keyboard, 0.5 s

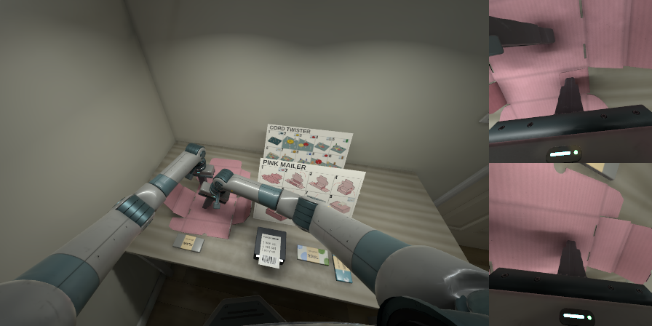R -196 793 450, -44 89 7, -88 -45 12, 0. L -211 786 555, 0 100 0, -99 0 15, 0. Base. Camera 808, 0 73 68, 100 0 0

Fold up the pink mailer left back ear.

L> a44 r61 s31
